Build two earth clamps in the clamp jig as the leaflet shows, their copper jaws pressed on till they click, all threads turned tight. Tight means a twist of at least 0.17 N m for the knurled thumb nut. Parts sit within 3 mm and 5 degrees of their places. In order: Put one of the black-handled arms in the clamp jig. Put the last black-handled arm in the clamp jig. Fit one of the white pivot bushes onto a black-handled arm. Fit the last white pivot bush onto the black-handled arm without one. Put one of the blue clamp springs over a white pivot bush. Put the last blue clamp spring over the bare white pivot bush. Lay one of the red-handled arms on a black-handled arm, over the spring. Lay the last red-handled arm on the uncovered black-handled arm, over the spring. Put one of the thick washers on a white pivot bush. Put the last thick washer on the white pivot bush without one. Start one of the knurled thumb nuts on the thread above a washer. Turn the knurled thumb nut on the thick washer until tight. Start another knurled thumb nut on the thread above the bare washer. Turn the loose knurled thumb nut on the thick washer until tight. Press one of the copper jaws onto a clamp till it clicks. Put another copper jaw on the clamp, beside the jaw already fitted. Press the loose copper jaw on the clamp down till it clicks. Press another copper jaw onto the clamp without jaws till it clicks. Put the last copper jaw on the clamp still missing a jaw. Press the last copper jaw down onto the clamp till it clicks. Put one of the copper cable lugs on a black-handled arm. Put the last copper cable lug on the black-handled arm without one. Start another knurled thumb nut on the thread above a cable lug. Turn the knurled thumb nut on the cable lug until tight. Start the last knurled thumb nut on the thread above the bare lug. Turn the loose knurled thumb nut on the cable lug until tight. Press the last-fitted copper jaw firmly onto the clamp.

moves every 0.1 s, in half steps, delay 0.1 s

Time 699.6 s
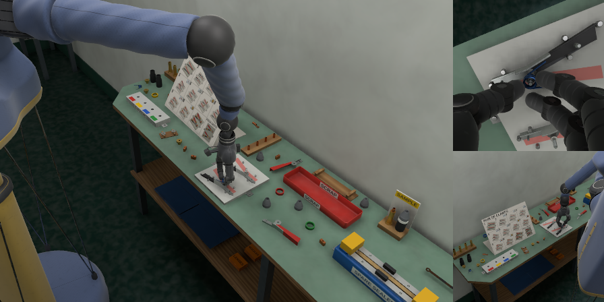C538 R505776555501600498474502597006t500484676i515518678m485507677e490605488

R498506498
R498508498
R498508500
R498506500
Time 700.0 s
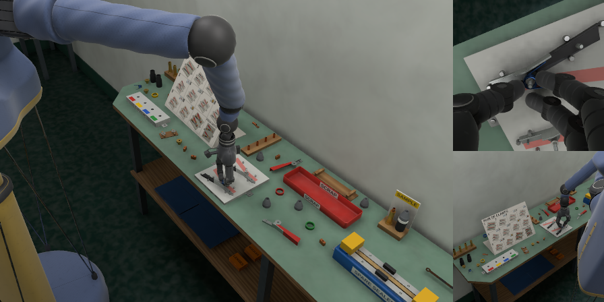C538 R505778555501600498474502597006t500484676i515518678m485507677e491605490

R498504498
R498502498
hold
hold
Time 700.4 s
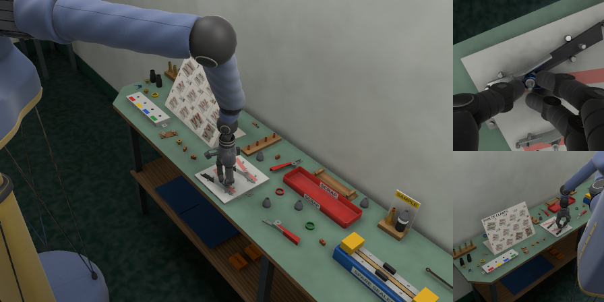C538 R505780555501600498474502597006t500484676i515518678m485507677e491606491

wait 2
Rt500502499i500496499
Rt500501500i500499500
Rt500499500i500501500m500501500
Rt500498500i500502500m500503500
Rt500496500i500503500m500504500
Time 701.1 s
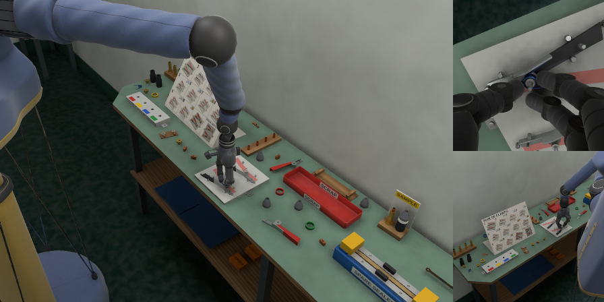C538 R505780555501600498474502597009t500483677i515519678m485508677e491606491

Rt500495500i500504500m500505500
Rt500497500m500510501
Rt500498500i500501500m500510501
Ri500498500
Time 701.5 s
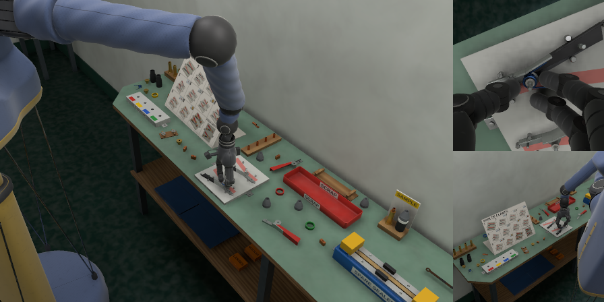C538 R505780555501600498474502597018t500479677i515523678m485515677e491606491

hold
hold
R498486498
R498472500
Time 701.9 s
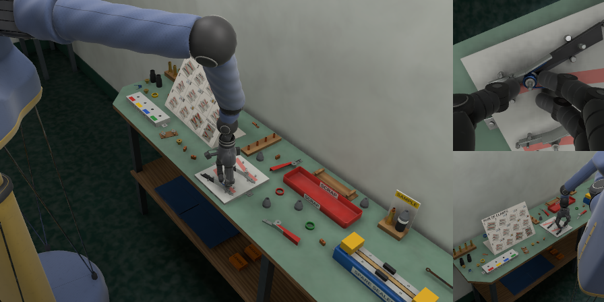C538 R505779555501600498474502597020t500478677i515521678m485520678e491605490

R496452502
R490436508500498500500
R477440531500494500500
R462454557500488500500t500497500i500503500m500503500e502510506
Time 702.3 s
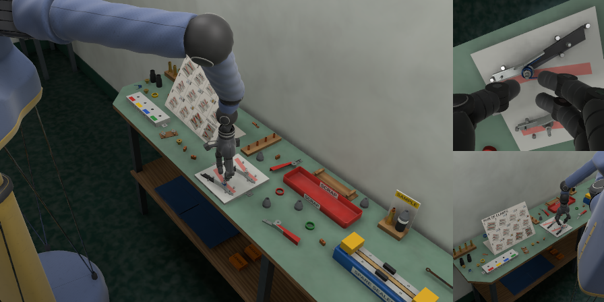C538 R503767558501600499472501596020t500478677i515520678m485520678e489602485

R449476582500482500500
R441490598500480502500t500498500i500502500
R434496610500478502500
R430498614498476500500
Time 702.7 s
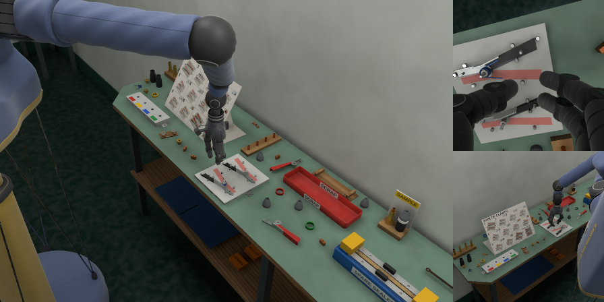C538 R491764579500600499458501591025t500475677i515523678m485523678e493608496

R428496614500474500500
R428494612500476500500
R428494610500476500500
R428494614500476500500e514534612
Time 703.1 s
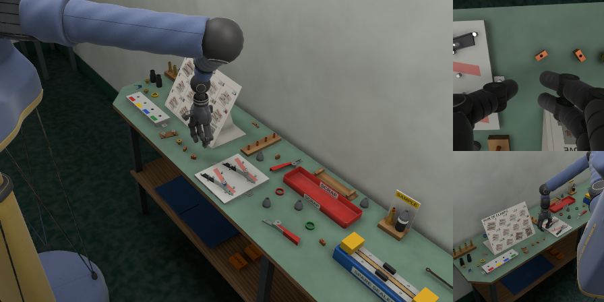C538 R475764604501600499442501581025t500475677i515523678m485523678e497617518

R428496614500476500500e508528618
R428494614500476500500e502530616
R428496612500476502500e496534612
R428494612500476502500e490528616
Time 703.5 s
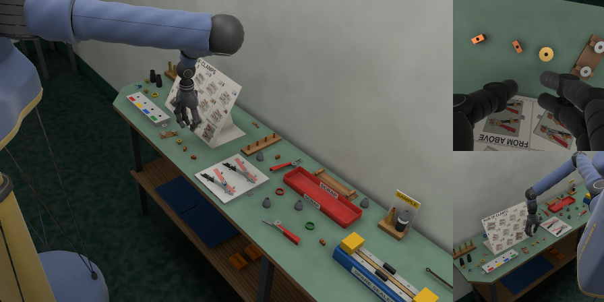C538 R460763630500600499428501569025t500475677i515523678m485523678e497624544

R428494612502476500500
R430494612502476498500
R428494612500476500500
R428494612500476500500
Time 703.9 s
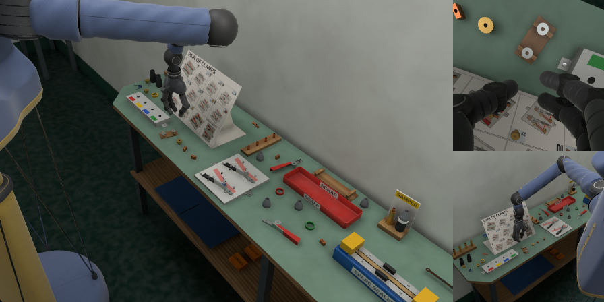C538 R446763652500600499417501556025t500475677i515523678m485523678e494628565

R428496612502476500500e458514619
R430496612502476500500
R430494612502476500500
R428494610502476500500
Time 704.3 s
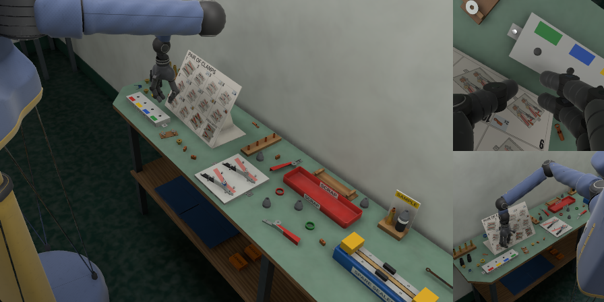C538 R429763681500600499407500538025t500475677i515523678m485523678e481633598

R428494610502474500500
R430494612502476500500e428506610
R430492612502476498500
R428492612502476498500
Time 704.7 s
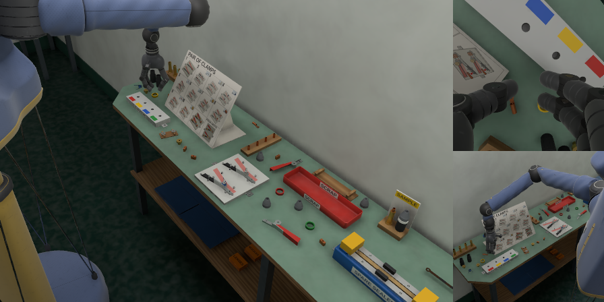C538 R413762707500600499402500519025t500475677i515523678m485523678e466634622

R428494612502476500500
R430494610502476500500
R432494606502476500500
R437494598502478500500e399498583
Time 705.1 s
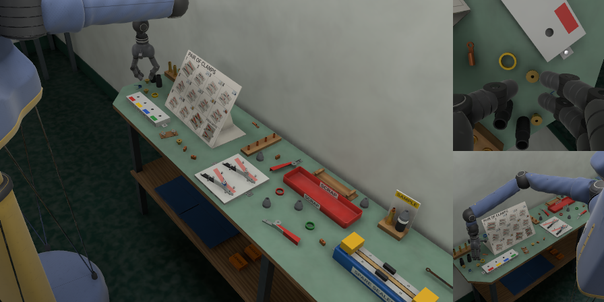C538 R399762729499600499400499503025t500475677i515523678m485523678e450635638

R447494582502482498500
R458494563504486498500
R471496541504492500500
R483496523502496500500
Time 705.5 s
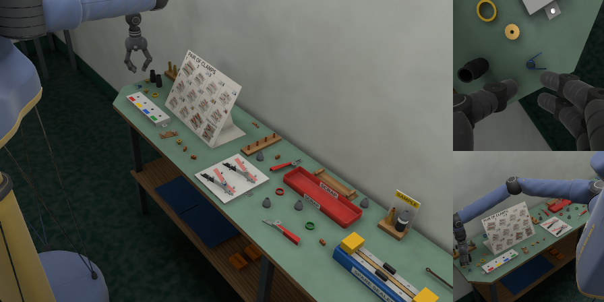C538 R389761746499600500401499490025t500475677i515523678m485523678e431635653

R492496508
hold
hold
hold
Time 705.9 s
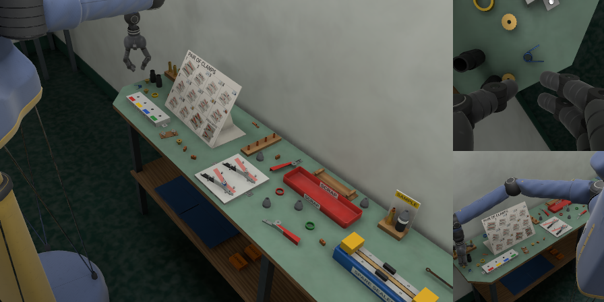C538 R387761748499600500401499489025t500475677i515523678m485523678e427635655

hold
hold
R498496496
hold
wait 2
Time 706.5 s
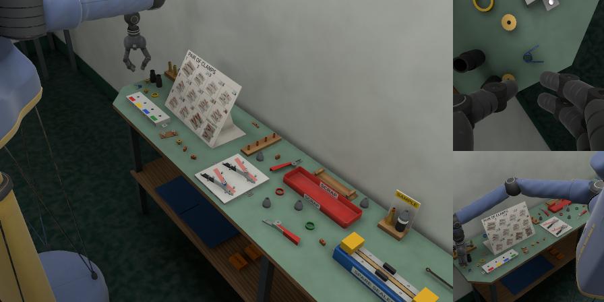C538 R387761748499600500401499489025t500475677i515523678m485523678e428635655

R498506496500498500500
R498518492
R500536488
R502552486500498498500
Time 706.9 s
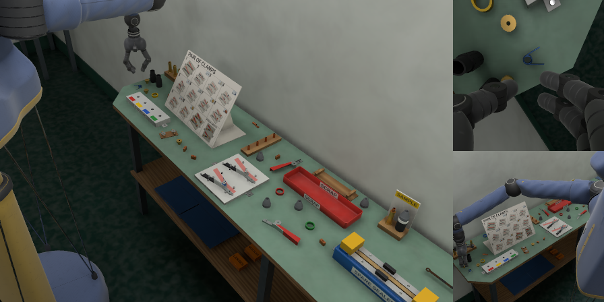C538 R388766747499600500401499488025t500475677i515523678m485523678e428637654

R501560484500496498500
R500558486
R502548490
R500536494
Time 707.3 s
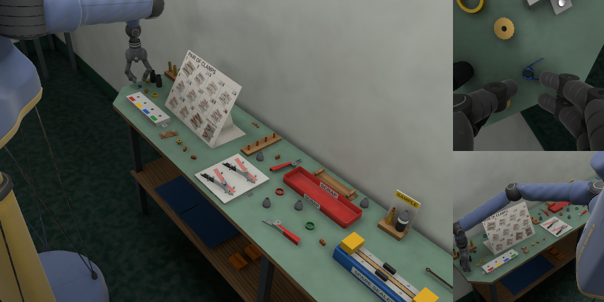C538 R388779745500600500401500486025t500475677i515523678m485523678e425645654

R498522498
R498514496
R496506498
R498502498
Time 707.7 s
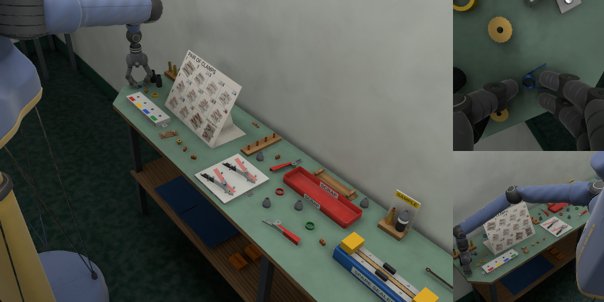C538 R388783744500600500401500486025t500475677i515523678m485523678e424648654

hold
hold
hold
R496498500
Rt500505500i500496500m500496500
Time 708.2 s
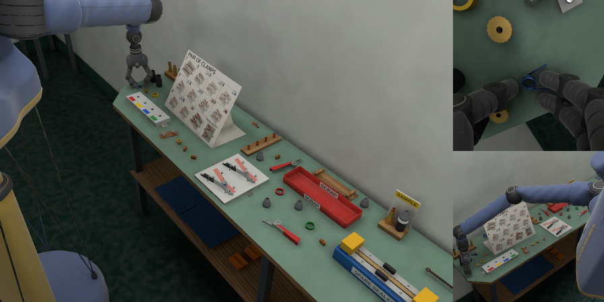C538 R388784745500600500401500486025t500475677i515523678m485523678e424648654

Ri500495500m500495500
Rt500505500i500495500m500495500
Rt500505500i500495500m500495500
Rt500505500i500495500m500495500
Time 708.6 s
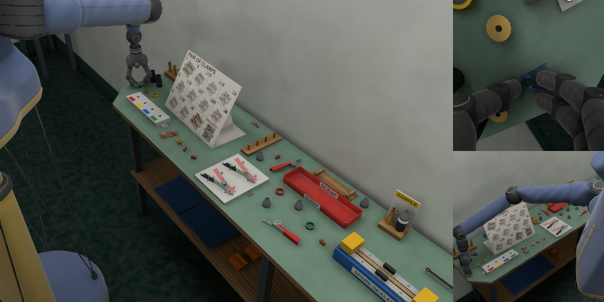C538 R388784745500600500401500486016t500480677i515518678m485518678e423648654

Rt500505500i500495500m500495500
Rt500500499i500500499m500495500
Ri500500499m500495500
R498500498m500495500
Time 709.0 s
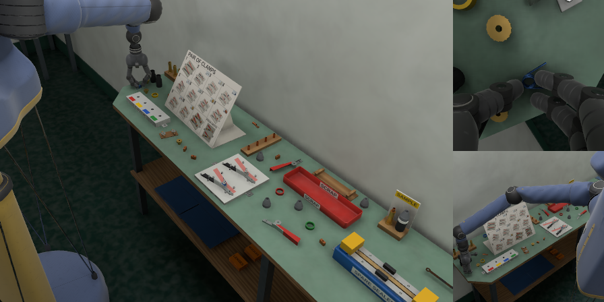C538 R388784745500600500401500486011t500482677i515517678m485512678e423648654

Rm500495500
Rt500502499i500498499m500500499
Rt500505499i500497499m500500499
hold
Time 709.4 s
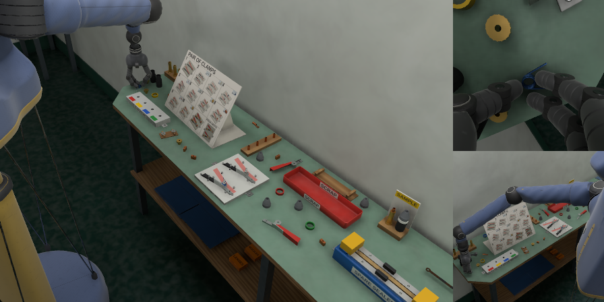C538 R388784745500600500401500486009t500482676i515517678m485509677e423648654

Rt500503499m500499499
Rm500499500
Ri500496499
Ri500497499
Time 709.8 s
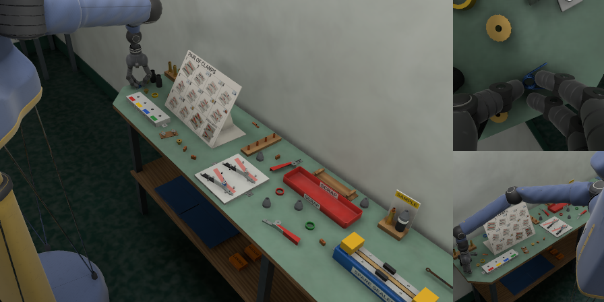C538 R388784745500600500401500486008t500483676i515517678m485509677e423648654

R498496498
R498488498
R498474498
R502454494e510474502
R508440486500502500500e524462497
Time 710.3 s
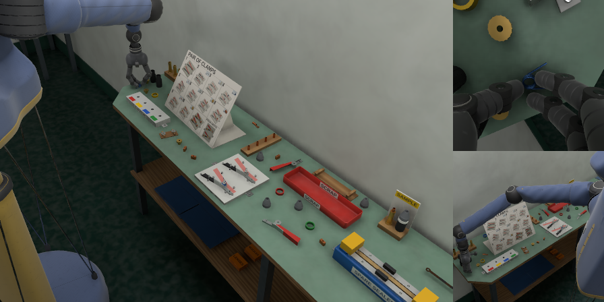C538 R388781745500600500401500486008t500483676i515517678m485509677e426644653

R523438467500506500500e547468480
R540446447498512500500
R558452426498516502500
R565452414498518502500
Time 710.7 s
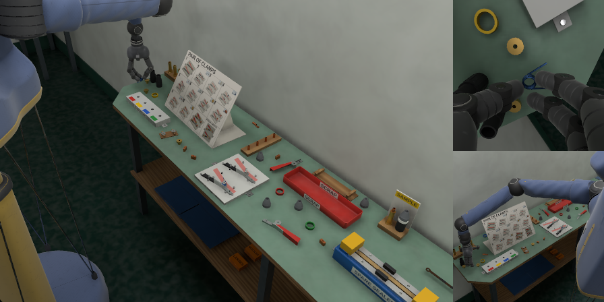C538 R394770738500600500400501491008t500483676i515517678m485509677e437639648

R571450408498520502500
R573452406498522502500
R575456403498522502500e585476415
R577462401496522502500e577478413
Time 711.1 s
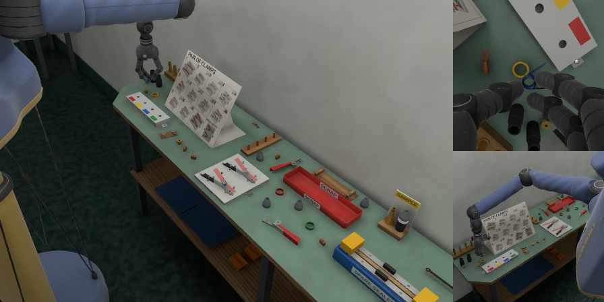C538 R412758716499600501400499508008t500483676i515517678m485509677e464632625

R577468401496522502500e571484410
R579474399496522502500e569486402
R579484397498522502500e563490400
R581490397498522500500e557488398
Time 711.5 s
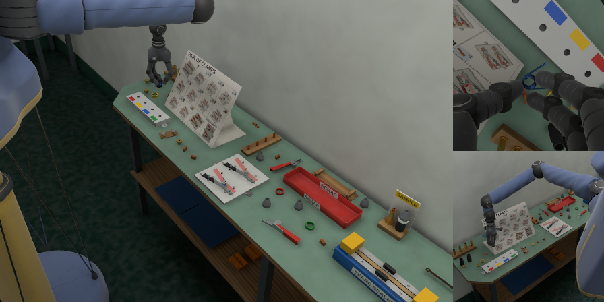C538 R429752694498600500403498525008t500483676i515517678m485509677e480628602

R581492397496522500500
R579496397496522502500
R579498399498522502500
R579498399498522500500
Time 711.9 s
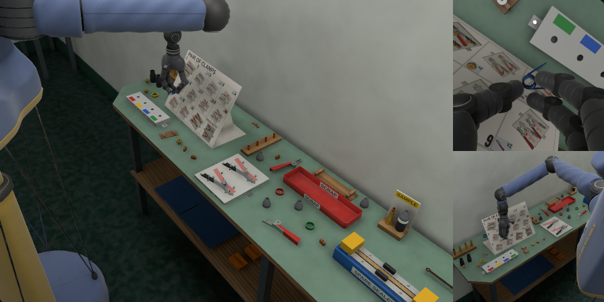C538 R445751674497600499408498539008t500483676i515517678m485509677e489626583

R579496397498522500500
R579496399498522500500
R579498397496524500500
R579498399498522502500
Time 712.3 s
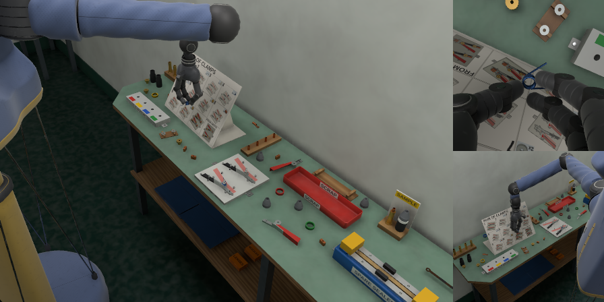C538 R466751649496600498418498556008t500483676i515517678m485509677e497622552

R579496399498522502500
R579496397498522500500
R577496399498522500500
R579498397498522500500
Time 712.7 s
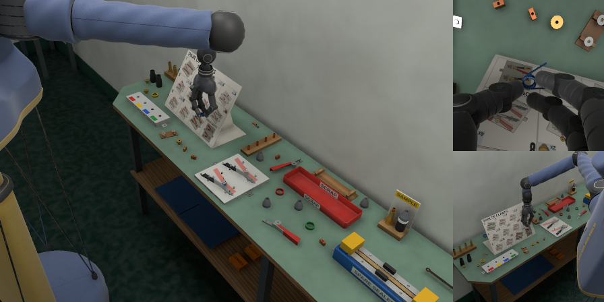C538 R484751627495600498429498570008t500483676i515517678m485509677e498618529

R579498397498522500500
R579498397496522500500
R579502399496522500500
R577510401498522500500
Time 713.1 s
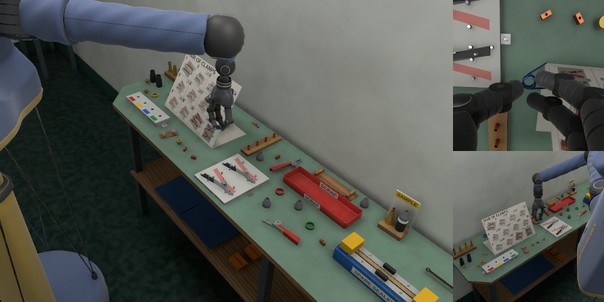C538 R500752607494600497440499580008t500483676i515517678m485509677e497613514

R577522399498522498500
R575530403498522498500
R565534416500520500500
R554538428500516500500
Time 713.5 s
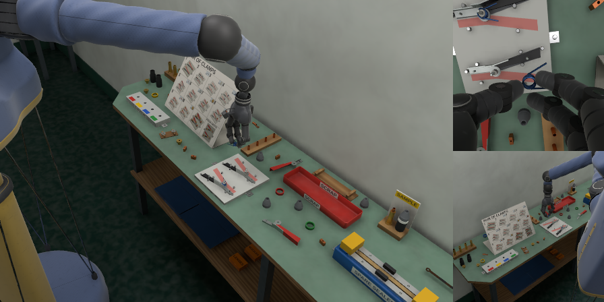C538 R520758583493600496456500590008t500483676i515517678m485509677e494609501

R536546449498510498500
R521550471498506498500
R508540490
R500524496
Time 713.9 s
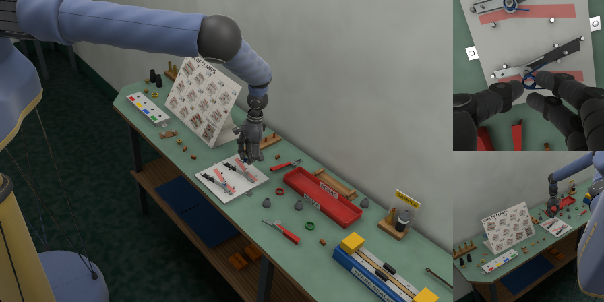C538 R527769573492600496463501593008t500483676i515517678m485508677e495610504

R496508498
Re498514498
hold
Re498514498
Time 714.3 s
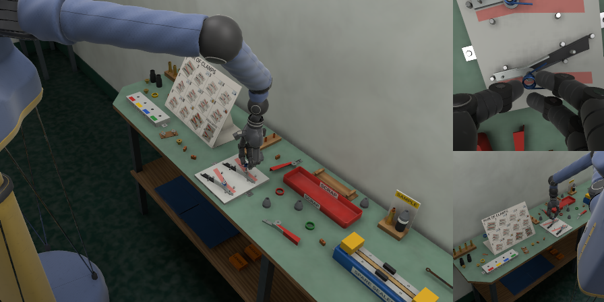C538 R527771573493600496463501593008t500483676i515517678m485508677e495611505

Re498514498
Re498514498
hold
R498496502
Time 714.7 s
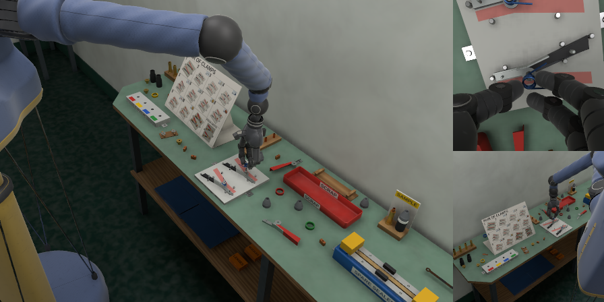C538 R527771573493600496463501593008t500483676i515517678m485508677e495611505

Re500514500
hold
hold
Re500510502
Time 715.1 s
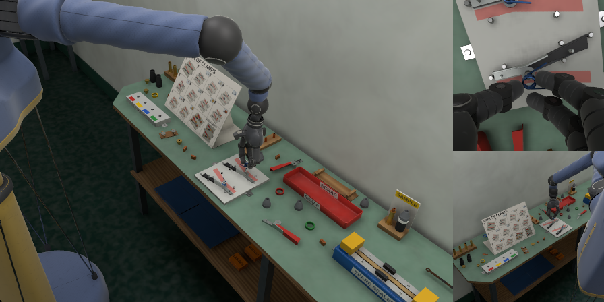C538 R527771574493600496463501593008t500483676i515517678m485508677e495611505

Re500510502
Re500510502
R498496498500500498500
R496498498502502496500
R494500496504502492500
R494502496504502488500
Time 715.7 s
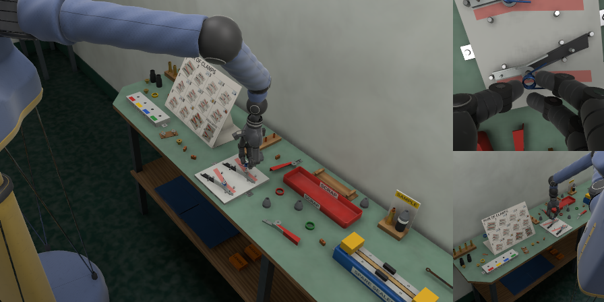C538 R527771574495600497463501593008t500483676i515517678m485508677e495611504

R494506496502504490500
R496510496502504494500
R498514498
R498512498500500498500
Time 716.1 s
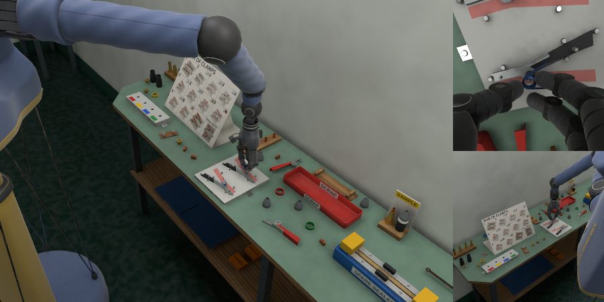C538 R527774573501600498466502594008t500483676i515517678m485508677e495610503

R496506498
R496502498
Rt500502500i500496499
hold
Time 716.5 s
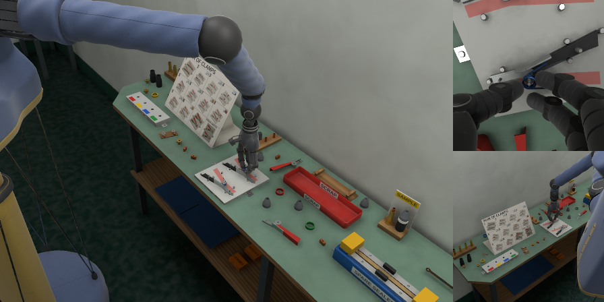C538 R527776573502600498466502594008t500483676i515517678m485508677e495611504

hold
hold
hold
R498496498
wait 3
